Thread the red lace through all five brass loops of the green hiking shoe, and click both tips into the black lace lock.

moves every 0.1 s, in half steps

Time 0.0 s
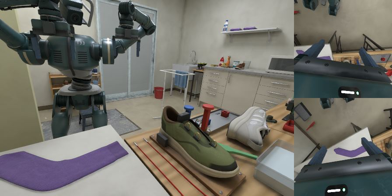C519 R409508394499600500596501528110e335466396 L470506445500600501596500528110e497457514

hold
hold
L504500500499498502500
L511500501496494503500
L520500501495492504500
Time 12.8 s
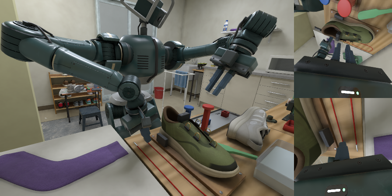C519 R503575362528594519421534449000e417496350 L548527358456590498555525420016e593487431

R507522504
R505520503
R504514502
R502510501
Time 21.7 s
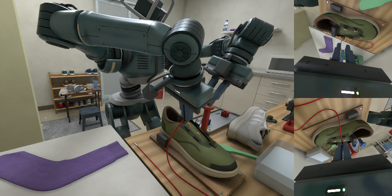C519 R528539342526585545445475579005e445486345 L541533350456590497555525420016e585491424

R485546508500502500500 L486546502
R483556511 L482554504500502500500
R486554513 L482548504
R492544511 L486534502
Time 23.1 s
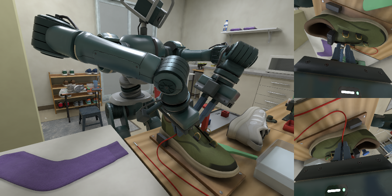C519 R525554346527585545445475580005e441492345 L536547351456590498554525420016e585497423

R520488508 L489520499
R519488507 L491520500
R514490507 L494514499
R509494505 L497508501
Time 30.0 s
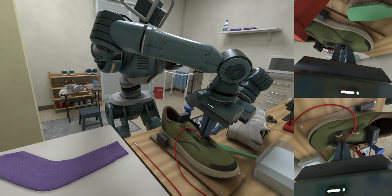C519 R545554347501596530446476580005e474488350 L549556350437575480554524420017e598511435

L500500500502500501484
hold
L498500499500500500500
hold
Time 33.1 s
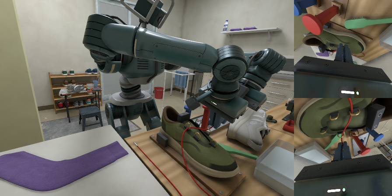C519 R554549351523588541446476581005e470490348 L558549354452588495554525420005e595500431

L500500500500500500511
hold
hold
hold
R501498498 L502496501
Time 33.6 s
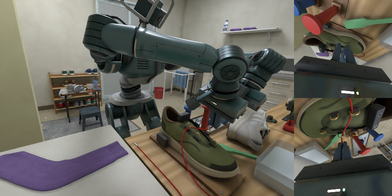C519 R554549351523588541446476581005e470490348 L558549354452588495554525420016e595500431

R499492497 L506488501
R495490488497498501500 L507484495496500500500
R482492470493498505500 L500486482491498504500
R467500451486496509500 L491492466485498508500
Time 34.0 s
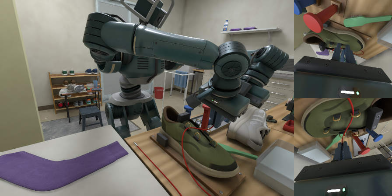C519 R552547348521589540446477581005e469489348 L559547352451587492554523419016e595500431

R455510431480496512500 L479502449481496510500
R450518427478496511500 L473512443478496511500
R455524438481496510500 L474516450481496510500
R469530459486496509500 L480520465486496506500
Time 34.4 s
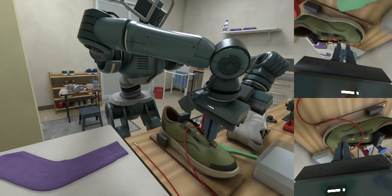C519 R543551334513595527445484582005e467488348 L554548342445581479555516418016e592504428

R486534484493498505500 L487524482
R496534500 L492522494
R500524504 L496516498
R501514503 L497510501
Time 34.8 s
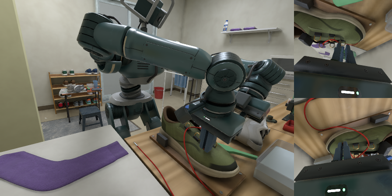C519 R541557332511596524444486582005e467490347 L551553339444580476555514418016e590507427

L499506502
hold
hold
R499500502
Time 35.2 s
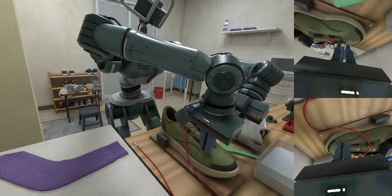C519 R541558332511596524444486582005e467490347 L551553339444580476555514418016e591507427

hold
R500500500
hold
hold
R504500502498500499500 L498506499
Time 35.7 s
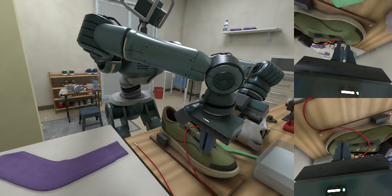C519 R541558332511596524444486582005e467490347 L551553339444580476555514418016e591507427

R510500503 L496510498
R517498507 L493518496501500498500
R521496511500502500500 L493522496
R520496513 L492520498
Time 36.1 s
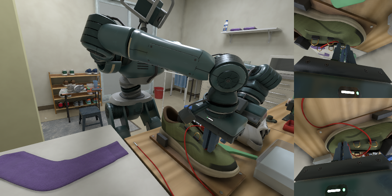C519 R544558334511597523445486582005e469490348 L550557339445580477555514418016e589509426

R515496510 L494516499
R508498506
R502500501
hold
L500500500500500500484
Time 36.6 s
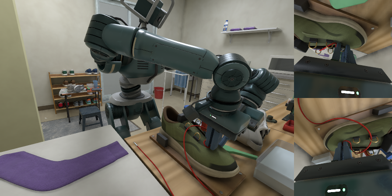C519 R546557335511597523445487582005e471490348 L549559339445580477555514418016e589510426

hold
L500500500
hold
hold
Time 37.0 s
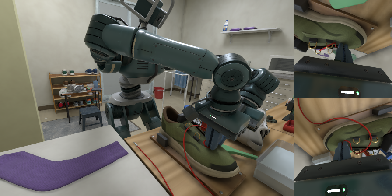C519 R546557335511597523445487582005e471490348 L549559339445580476556514418005e589510426

hold
hold
hold
R501500498500500500511
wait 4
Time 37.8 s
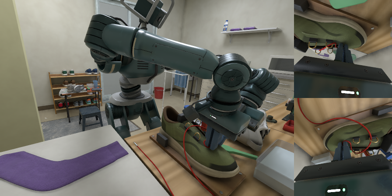C519 R546557335511597524445486582009e471490348 L549559339445580477555514418005e589510426

hold
hold
hold
R500498500 L504498502
R500492500 L509498505
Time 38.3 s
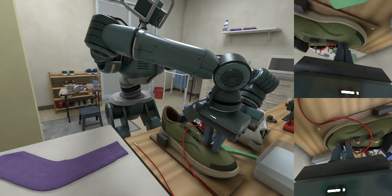C519 R546557335511597523445486582016e471490348 L549559339445580477555514418005e589510426

R503484499501500498500 L516494508501500498500
R506476501503502495500 L522490514503502495500
R515474506508502489500 L524482515508502489500
R528474515512502481500 L525476513514504482500
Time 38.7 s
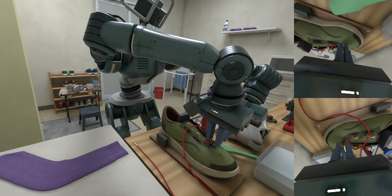C519 R548553335516595526445487582016e470489348 L554556341448583479555514418005e591507428

R533480519513504480500 L520474510516504479500
R528492519511504483500 L514480507512502481500
R520502513508502489500 L509488505508502489500
R511508508
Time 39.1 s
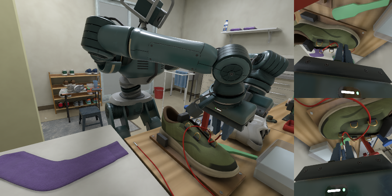C519 R553550339527590533445487582016e469492347 L557552343459590488556514418005e587501425

R504508505 L500498500
R501506503
hold
R500502500500500500484
